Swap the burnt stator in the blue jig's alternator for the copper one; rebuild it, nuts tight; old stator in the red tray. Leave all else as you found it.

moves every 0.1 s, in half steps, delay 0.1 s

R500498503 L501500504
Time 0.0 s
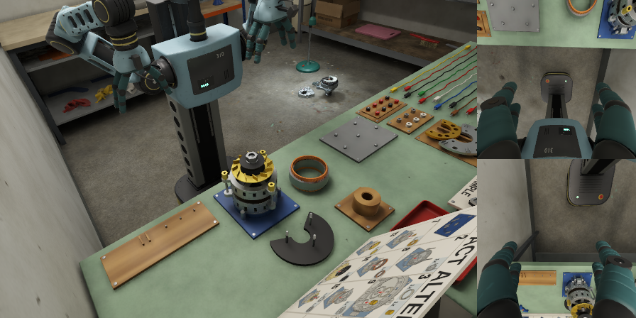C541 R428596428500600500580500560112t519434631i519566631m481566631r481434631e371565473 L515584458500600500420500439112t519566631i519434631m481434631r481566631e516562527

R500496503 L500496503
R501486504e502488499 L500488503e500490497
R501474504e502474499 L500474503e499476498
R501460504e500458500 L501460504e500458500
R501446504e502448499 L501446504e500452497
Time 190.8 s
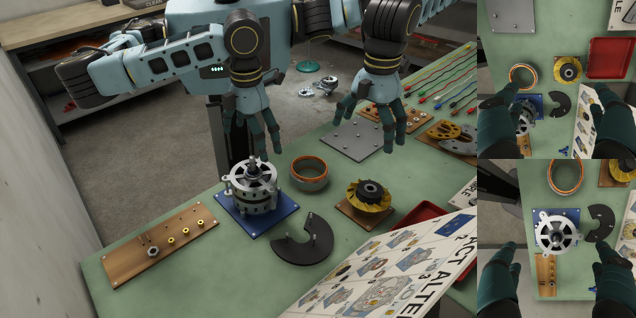C541 R498601380500600500559500419112t519434631i519565631m481566631r481434631e423561383 L558598377500600500559500419110t519563631i519437631m481437631r481563632e606547437

R497596502
R496608501
R497602502
R497592502
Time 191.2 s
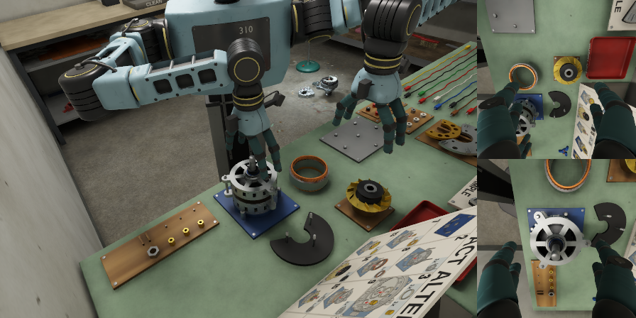C541 R498617379500600500559500419112t519434631i519565631m481566631r481434631e422568382 L558598377500600500559500419110t519563631i519437631m481437631r481563632e606547437

R497574502
R497558502
R497538502
hold
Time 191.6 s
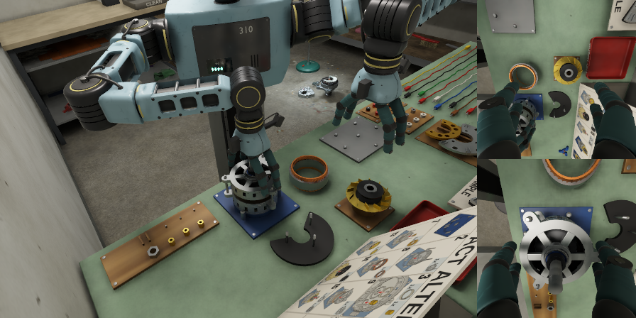C541 R498627379500600500559500419112t519434631i519565631m481566631r481434631e421573383 L558598377500600500559500419110t519563631i519437631m481437631r481563632e606547437

hold
Rt500505500i500495500m500495500r500505500
hold
Rt500504500i500495500m500495500r500505500
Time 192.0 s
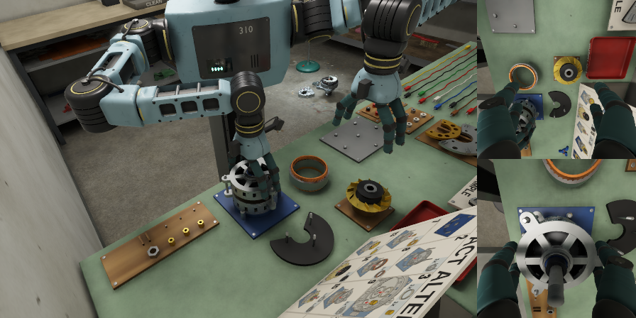C541 R498628380500600500559500419108t519438631i519562631m481562631r481438631e421574383 L558598377500600500559500419110t519563631i519437631m481437631r481563632e606547437

Rt500501500i500499500m500499500r500501500
Rt500511503i500483504m500482504r500517504
Rt500523504i500465504m500464504r500536504
R498496501t500532503i500452500m500451500r500549500
R498490501
R498478501i500453499
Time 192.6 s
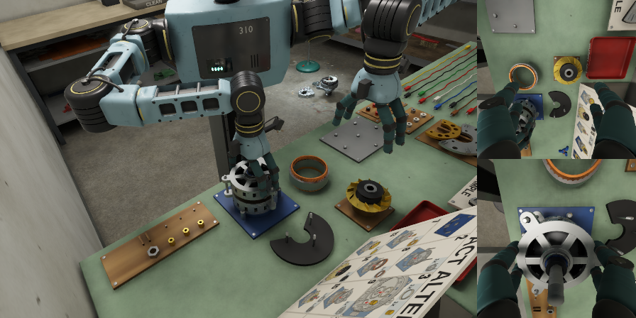C541 R498628380500600500559500419102t519441632i519559632m481559632r481441632e421574383 L558598377500600500559500419110t519563631i519437631m481437631r481563632e606547437

R498464501
R498452504t499529502
R498438504
R500426503e507458500
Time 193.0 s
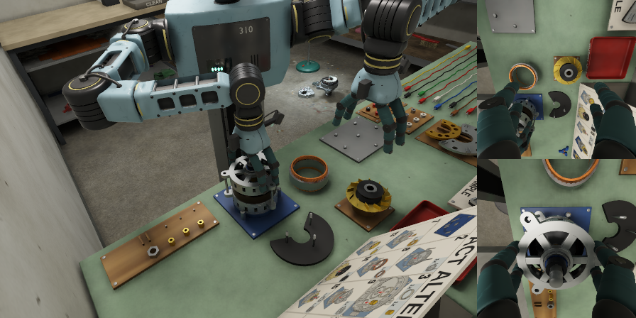C541 R498622380500600500559500419102t519441632i519559632m481559632r481441632e421571383 L558598377500600500559500419110t519563631i519437631m481437631r481563632e606547437

R498418501e507458500
R498416501e506458501
R497420502
R497428502
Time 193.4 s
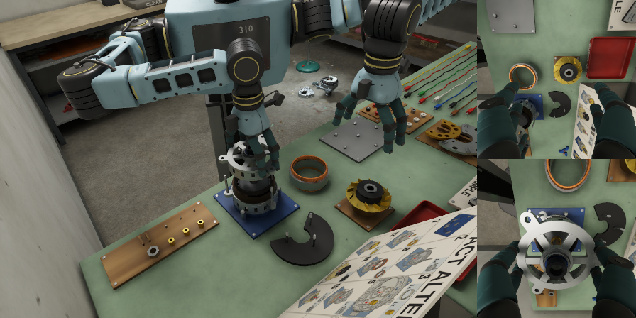C541 R498609380500600500559500419102t519441632i519559632m481559632r481441632e422564383 L558598377500600500559500419110t519563631i519437631m481437631r481563632e606547437

R497448502
R498468501
hold
hold
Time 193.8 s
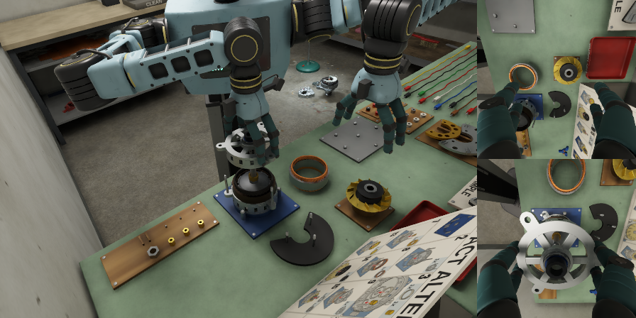C541 R498603379500600500559500419102t519441632i519559632m481559632r481441632e423561383 L558598377500600500559500419110t519563631i519437631m481437631r481563632e606547437

hold
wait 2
R466498508
R431498512
R392498517
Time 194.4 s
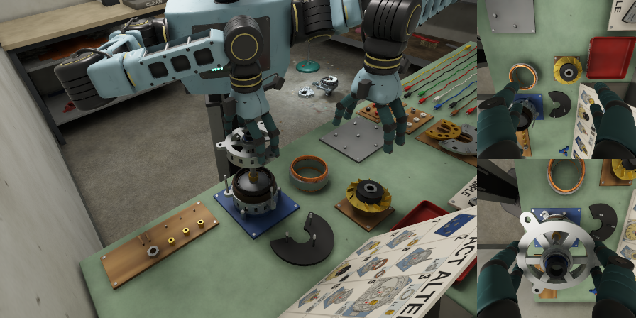C541 R496603380500600500559500419102t519441632i519559632m481559632r481441632e419562383 L558598377500600500559500419110t519563631i519437631m481437631r481563632e606547437

R367498521
R354498524
R348498526 L492498503t499503500i500497500m500497500r500504500
R348498526 L466500506
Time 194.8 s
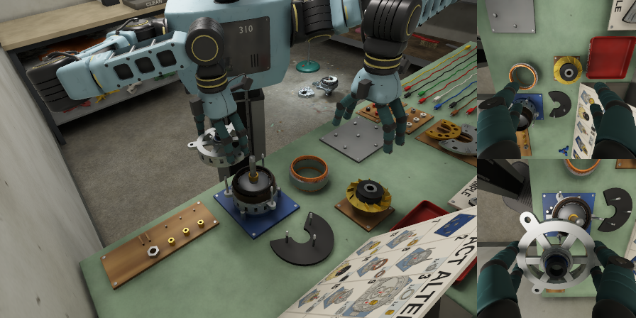C541 R476603382501600500559499419102t519441632i519559632m481559632r481441632e398564390 L558598377500600500559500419110t519563631i519437631m481437631r481563632e606547437

R348498526 L434502506t500502500
R347498527 L396504506
R347500527 L369504507
R353498525 L356504510
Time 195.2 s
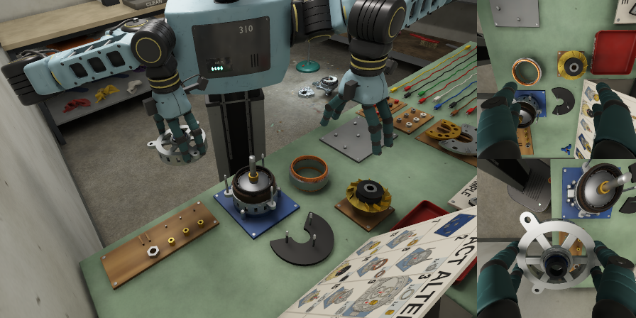C541 R452603386501600500559499419102t519441632i519559632m481559632r481441632e377566406 L548598377501600500559500419112t519566631i519434631m481434631r481567632e600543430

R364498523 L349504510e413462423
R387498521 L347506511e403464426
R412498517 L349506510
R443498511 L356506510
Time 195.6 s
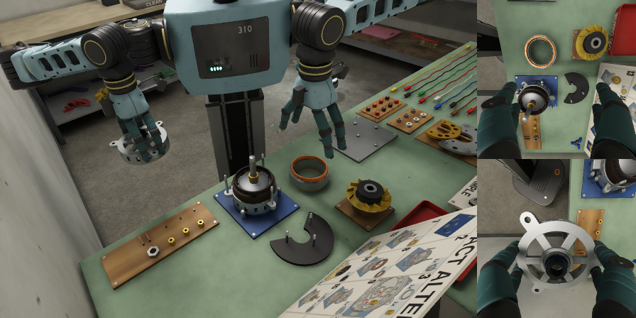C541 R431603389501600500559499419102t519441632i519559632m481559632r481441632e365567426 L524599378501600500559499419112t519566631i519434631m481434631r481567632e586537418

R468498507 L366506509
L389504510
L413504509
L445500507
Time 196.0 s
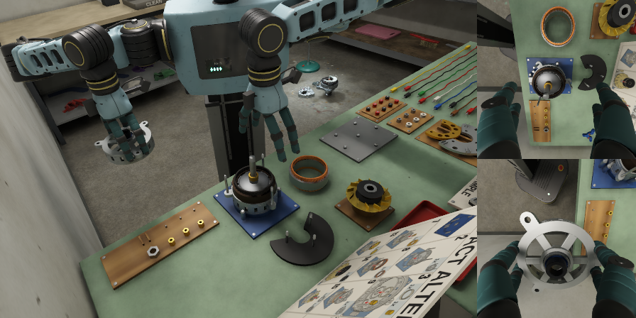C541 R425603389500600500559500419102t519441632i519559632m481559632r481441632e364567430 L503600379501600500559500419112t519566631i519434631m481434631r481567632e571535410

L471500505
hold
hold
hold
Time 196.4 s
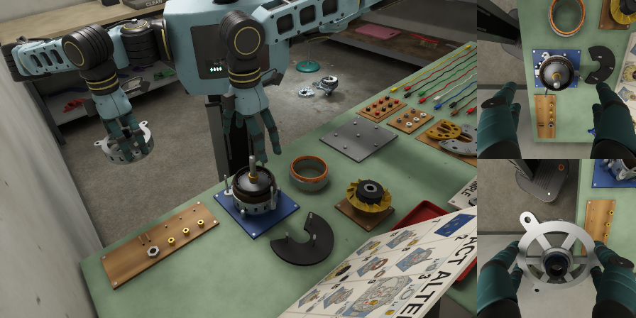C541 R426603389500600500559500419102t519441632i519559632m481559632r481441632e364567430 L497601380501600500559500419112t519566631i519434631m481434631r481567632e568535408

hold
hold
R502496503
R505496504 L507498502
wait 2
R504496502
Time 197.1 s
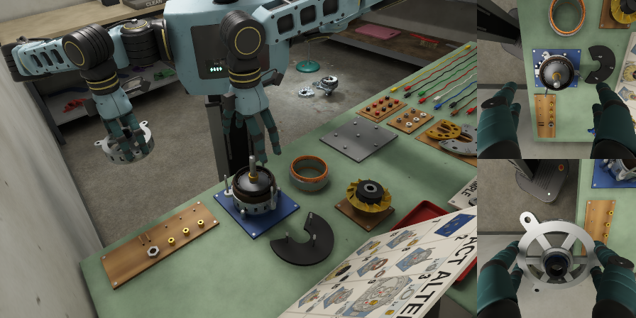C541 R426603390500600500559500419102t519441632i519559632m481559632r481441632e364567430 L498600380500600500559500419112t519566631i519434631m481434631r481567632e568535409

hold
hold
L502528503
Ri501453499m501453499r501546499 L502556503
Ri501453499m501453499r501546499 L502586503
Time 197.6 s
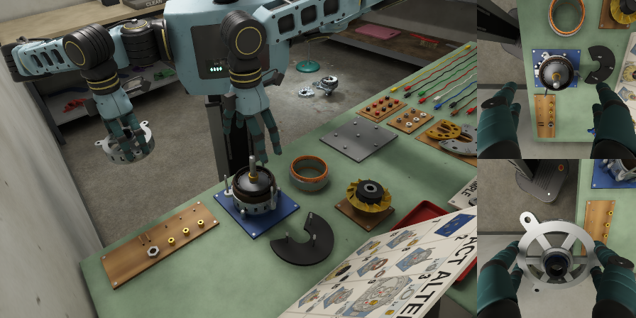C541 R426603389500600500559500419102t519441632i519559632m481559632r481441632e364567430 L498602380500600500559500419112t519566631i519434631m481434631r481567632e568537408

Ri501453499m501453499r501546499 L502600503
Rt499529502i501453499m501453499r501546499 L502604503
Ri501453499m501453499r501546499 L502596503
Ri501453499m501453499r501546499 L501584504e487530483
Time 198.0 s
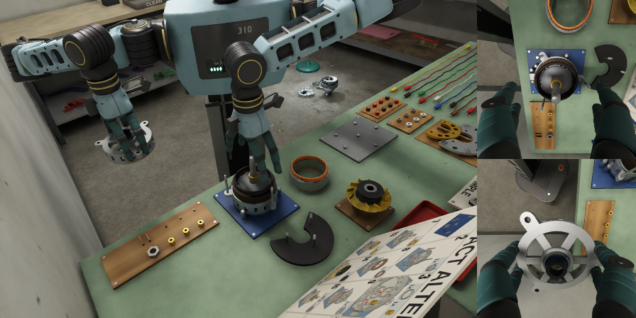C541 R426603389500600500559500419102t519442632i519559632m481559632r481441632e364567430 L498618379501600500559500419112t519566631i519434631m481434631r481567632e567543404

Ri501453499m501453499r501546499 L501574504e486526485
Ri501453499m501453499r501546499 L502562503
Ri501453499m501453499r501546499 L502550503
Ri501453499m501453499r501546499 L502532503
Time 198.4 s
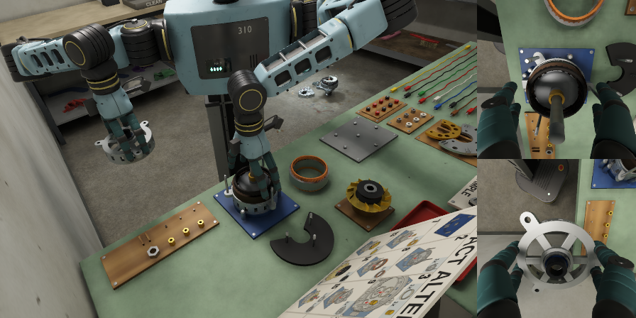C541 R426603389500600500559500419102t519442632i519559632m481559632r481441632e364567430 L498630380500600500559500419112t519566631i519434631m481434631r481567632e565547402

Ri501453499m501453499r501546499 L502516503
Ri501453499m501453499r501546499
Ri501453499m501453499r501546499 Lt500494500i500506500m500506500r500494500
Ri501453499m501453499r501546499 Lt500488500i500512500m500512500r500487500
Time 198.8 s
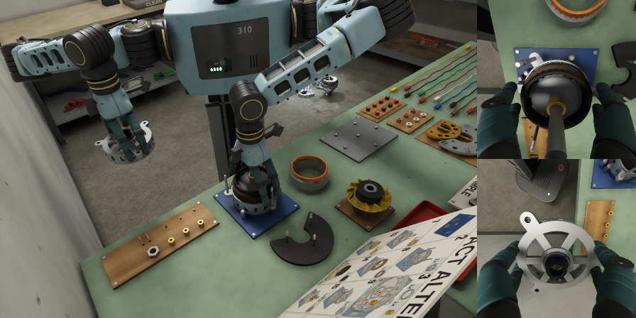C541 R426603389500600500559500419102t519442632i519559632m481559632r481441632e364567430 L498633380500600500559500419112t519566631i519434631m481434631r481566632e565548402

Ri501453499m501453499r501546499 Lr500489499
Ri501453499m501453499r501546499 Li500509499m500509499r500491499
Ri502453499m502453499r502546499 Lt500501500i500499500m500501500r500501500
Ri502453499m502453499r502546499 Lt500487502i500520503m500520503r500481503
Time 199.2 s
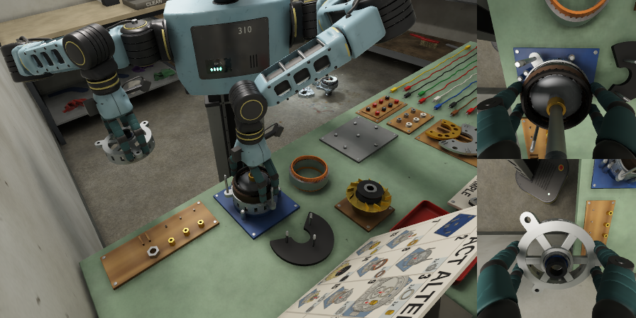C541 R426603389500600500559500419102t519442632i519559632m481559632r481441632e364567430 L498633380500600500559500419097t519557631i519443631m481443631r481557631e565548402

Ri502453499m502453499r502546499 Lt500473501i500541500m500541500r500459500
Ri502452499m502453499r502546499 Lt500463498i500555492m500556493r500444493
Ri502452499m502453499r502546499 L502496503
Ri502453499m502453499r502546499 L502486503m500555492
Ri502453499m502453499r502546499 L502472503
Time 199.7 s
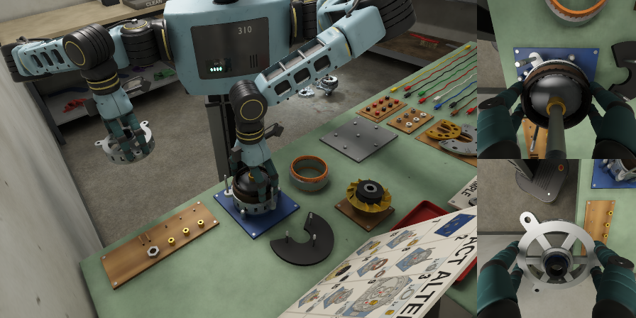C541 R426603389500600500559500419102t519442632i519559632m481559632r481441632e364567430 L498633380500600500559500419091t520553632i519446632m481445632r481554632e565548402

Ri502452499m502453499r502546499 L501448502
Ri502452499m502453499r502546499 L501430502
Ri502452499m502453499r502546499 L501410504
Ri502452499m502453499r502546499 L501398502
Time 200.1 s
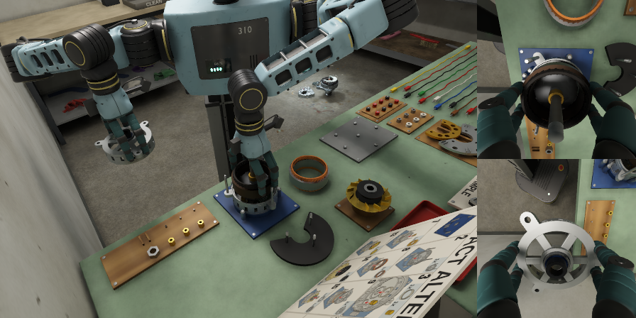C541 R426603389500600500559500419101t519442632i519559632m481559632r481441632e364567430 L498624379500600500559500419091t520553632i519446632m481445632r481554632e566544404

Ri502452499m502453499r502546499 L502394503
Ri502452499m502453499r502546499 L502394503
Ri502452499m502453499r502546499 L502398503
Ri502452499m502453499r502546499 L501408504
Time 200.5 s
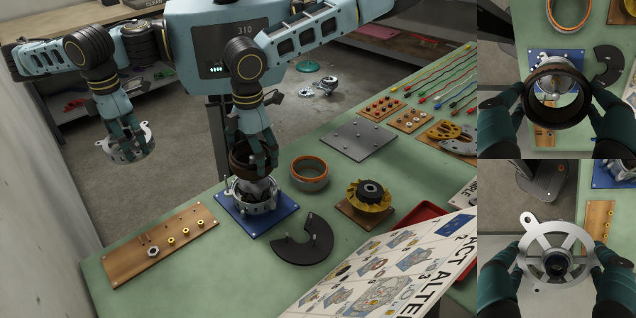C541 R426603389500600500559500419101t519442632i519559632m481559632r481441632e364567430 L498608380500600500559500419091t520553632i519446632m481445632r481554632e568538407

Ri502452499m502453499r502546499 L500432503
Ri502452499m502453499r502546499 L500458503
Ri502452499m502453499r502546499
Ri502452499m502453499r502546499
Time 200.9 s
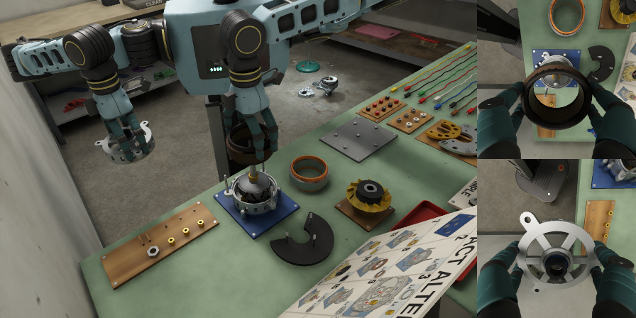C541 R426603389500600500559500419101t519442632i519559632m481559632r481441632e364567430 L498600380500600500559500419091t520553632i519446632m481445632r481554632e568535409

Ri502452499m502453499r502546499
Ri502452499m502453499r502546499
Ri502452499m502453499r502546499
Ri502452499m502453499r502546499
Ri502452499m502453499r502546499
Ri502452499m502453499r502546499
Rt498530502i502452499m502453499r502546499 L507496502
Ri502452499m502453499r502546499 L534496499
Ri502452499m502453499r502546499 L568496493
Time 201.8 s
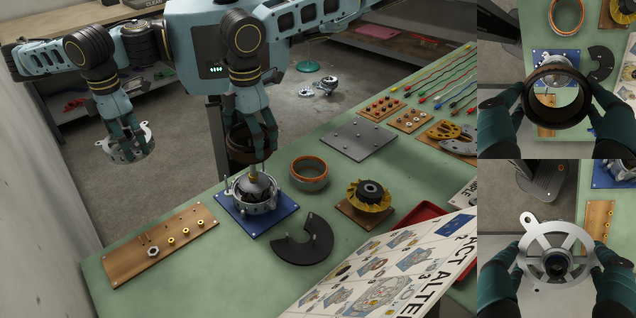C541 R426603389500600500559500419102t519442632i519559632m481559632r481441632e364567430 L498600379500600500559500419091t520553632i519446632m481445632r481554632e569535409

Ri502452499m502453499r502546499 L607494488t498466498i501554491m501555491r501446492e580508535
Ri502452499m502453499r502546499 L635496485i501554491m501555491r501446492e597514547
Ri502452499m502453499r502546499 L651500483i501554491m501555491r501447492e600520555
Ri502452499m502453499r502546499 L655504482i501554492m501555492r501447492e599528560
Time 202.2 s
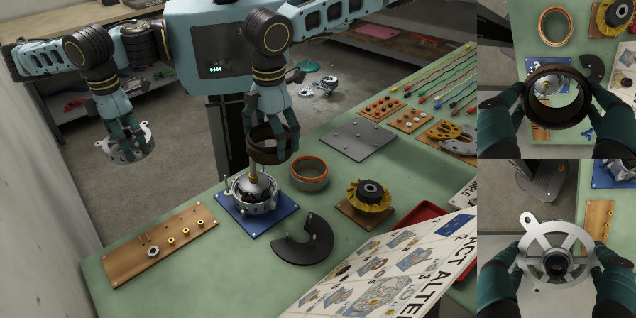C541 R426603389500600500559500419102t518442632i519559632m481559632r481441632e364567430 L514600377500600500559500419091t519553632i519446632m481445632r481554632e583537416

Ri502452499m502453499r502546499 L658508482i501554492m501555492r501447492e593534565
Ri502452499m502453499r502546499 L658512482t499465498i501554491m501555491r501447492e586540565
Rt499530502i502452499m502453499r502546499 L658512482i501554491m501555491r501447492e576540566
Ri502452499m502453499r502546499 L658512482499498498500i501554491m501555491r502447492e564538564
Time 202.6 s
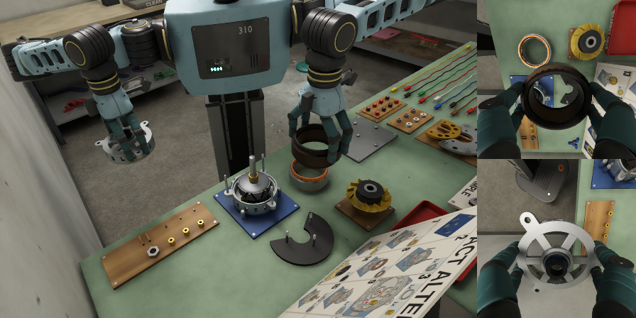C541 R426603389500600500559500419102t518442632i519559632m481559632r481441632e364567430 L539602374499600500559500419091t519553632i519446632m481445632r481554632e598543426

Ri502452499m502453499r502546499 L653514483i502554492m502555492r502447493e553536560
Ri502452499m502453499r502546499 L645512485i502554492m502555492r502447493
Ri502452499m502453499r502546499 L624510488i502554491m502555491r502447492
Ri502452499m502453499r502546499 L598506490i502554491m502555491r502447492
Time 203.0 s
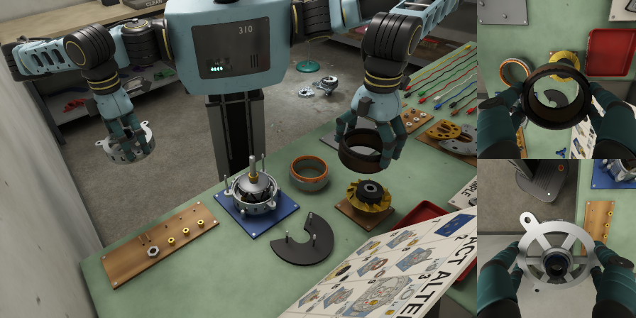C541 R426603389500600500559500419102t518442632i519559632m481559632r481441632e364567430 L563604371499600500560500420091t519553632i519446632m481445632r481554632e606549436

Ri502452499m502453499r502546499 L565502493i502554491m502555491r502447492
Ri502452499m502453499r502546499 L536498498i502554492m502555492r502447493
Ri502452499m502453499r502546499 L514496499i502554492m502555492r502447493
Ri502452499m502453499r502546499 Li502554492m502555492r502447493
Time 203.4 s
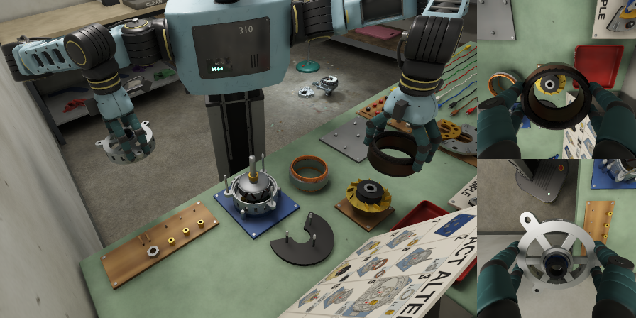C541 R426603389500600500559500419102t518442632i519559632m481559632r481441632e364567430 L573606369500600500560500420091t519553632i519446632m481445632r481554632e608551438

Ri502452499m502453499r502545499 Li502554492m502555492r502447493
Ri502452499m502453499r502545499 Li502554491m502555492r502447492
Ri502452499m502453499r502545499 L500494503i502554491m502555492r502447492
Ri502452499m502453499r502545499 Li502554492m502555492r502447493
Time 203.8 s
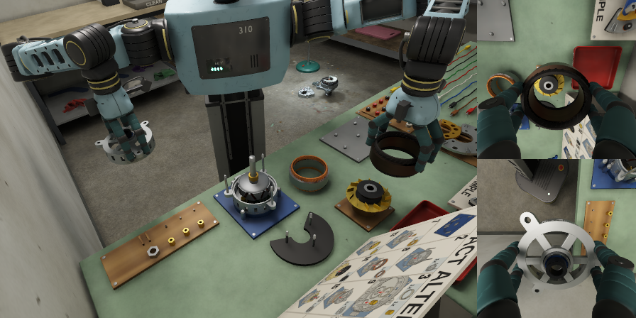C541 R426603389500600500559500419102t518442632i519559632m481559632r481441632e364567430 L574606369500600500560500420091t519553632i519446632m481445632r481554632e608551438

Ri502452499m502453499r502545499 Li502554492m502555492r502447493
Ri502452499m502453499r502545499 Li502554492m502555492r502447493
Ri501452499m501453499r502545499 Li502554491m502555492r502447492
Ri501452499m501453499r501545499 Li502554491m502555492r502447492
Ri501452499m501453499r501545499 L498494504i502554492m502555492r502447493
Ri501452499m501453499r501545499 Li502554492m502555492r502447493
Ri501452499m501453499r501545499 Li502554492m502555492r502447493
Ri501452499m501453499r501545499 L498494504i502554492m502555492r502447493
Ri501452499m501453499r501545499 Li502554492m502555492r502447493
Ri501452499m501453499r501545499 Li502554492m502555492r502447493
Ri501452499m501453499r501545499 Li502554492m502555492r502447493
Ri501452499m501453499r501545499 Li502554492m502555492r502447493
Ri501452499m501453499r501545499 L510502490t498465498i502554492m502555492r502447493
Ri501452499m501453499r501545499 L530514464i502554492m502555492r502447493
Ri501452499m501453499r501545499 L554526439i502554492m502555492r502447493
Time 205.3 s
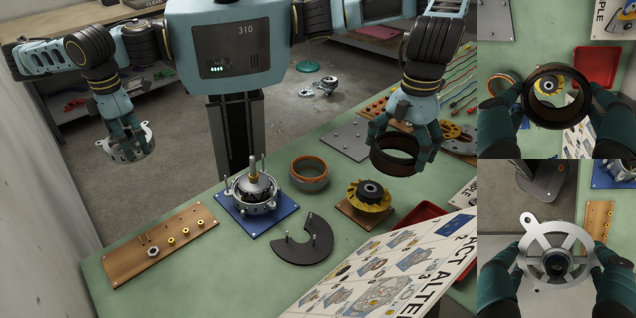C541 R426603389500600500559500419102t518442632i519559632m481559632r481441632e364567430 L574606368500600500560500420091t519553632i519446632m481445632r481554632e607552437

Rt500530502i501452499m501453499r501545499 L571536418i502554492m502555492r502447493
Ri501452499m501453499r501545499 L581542408i502554492m502555492r502447493
Ri501452499m501453499r501545499 L584544403i502554492m502555492r502447493
Ri501452499m501453499r501545499 L577554413i502554492m502555492r503447493e457522427
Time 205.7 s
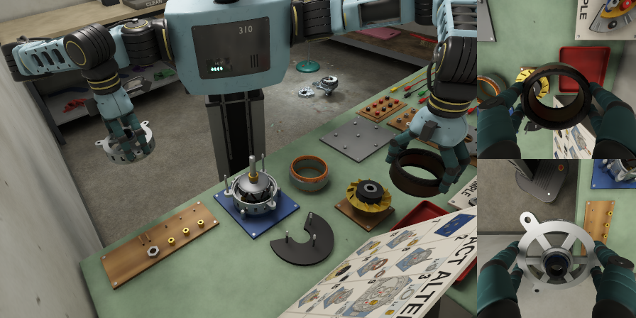C541 R426603389500600500559500419101t519442632i519559632m481559632r481441632e364567430 L585612355499600500560501420091t519553632i519446632m481445632r481554632e603554428

Ri501452499m501453499r501545499 L560570434i502554492m502555492r503447493e461528436
Ri501452499m501453499r501545499 L540584457i502554492m502555492r503447493
Ri501452499m501453499r501545499 L521590479i503554492m502555492r503447493
Ri501452499m501453499r501545499 L510588493i503554492m503555492r503447493
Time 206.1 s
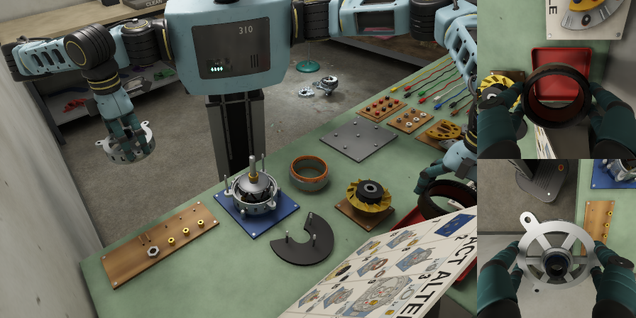C541 R426603389500600500559500419101t519442632i519559632m481559632r481441632e364567430 L594624344499600500560501420091t519553632i519446632m481445632r481554632e598559420

Ri501452499m501453499r501545499 L503580500i503554492m503555492r503447493
Ri501452499m501453499r501545499 L500570503499500498500i503554492m503555492r503447493
Ri501452499m501453499r501545499 L500558503i503554492m503555492r503447493
Ri501452499m501453499r501545499 L500546503t499482501i501528501m501529501r501472501
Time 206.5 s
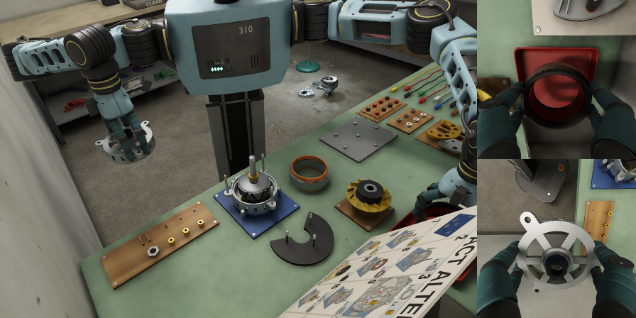C541 R426603389500600500559500419101t519442632i519559632m481559632r481441632e364567430 L595638344500600500560500420091t519553632i519446632m481445632r481554632e597564418

Ri501452499m501453499r501545499 L498528504t500499500i500499500m500499500r500499500
Ri501452499m501453499r501545499 L498510504t500502500i500498500m500498500r500502500
Ri501452499m501453499r501545499 Lt500504500i500497500m500497500r500504500
Ri501452499m501453499r501545499 Lt500511500i500492500m500492500r500508500
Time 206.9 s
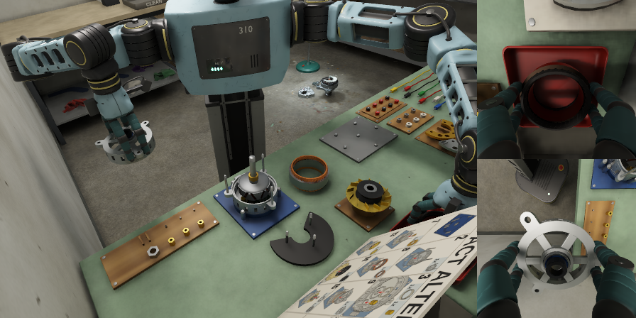C541 R426603389500600500559500419101t519442632i519559632m481559632r481441632e364567430 L595643344500600500560500420097t519556631i519443632m481442631r481557632e597566418

Rt499530502i501452499m501453499r501545499 Lt499512500i500491500m500492500r500509500
Ri501452499m501453499r501545499 Lt499507500i500494500
Ri501452499m501453499r501545499 Lr500503500
Ri501452499m501453499r501545499 Lt500499500
